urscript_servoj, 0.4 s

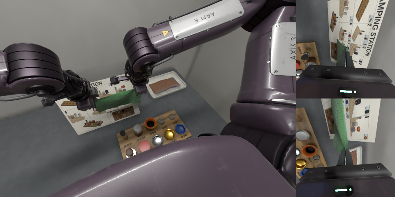R joints 128 31 -112 125 -71 0 92, 460 -93 278, 42 0 -91, 91 0 42, 2. L joints 128 36 -113 127 -72 -1 -91, 461 116 278, 42 0 -91, 91 1 42, 2. Torso joints 778. Base. Camera 124 -27 659, 54 -21 -81, -36 -93 0
servoj([2.2330, 0.5344, -1.9628, 2.1814, -1.2344, -0.0009, 1.6045]) # right
rq_move(250) # right
servoj([2.2306, 0.6283, -1.9715, 2.2097, -1.2508, -0.0131, -1.5926]) # left
rq_move(250) # left
set_torso([0.778])
set_base([0.000, 0.000, 0.0000])

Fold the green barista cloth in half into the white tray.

servoj([2.2339, 0.5325, -1.9620, 2.1826, -1.2362, -0.0016, 1.6082]) # right
rq_move(251) # right
servoj([2.2317, 0.6300, -1.9715, 2.2125, -1.2516, -0.0145, -1.5924]) # left
rq_move(255) # left
set_base([0.007, -0.108, -0.0184])
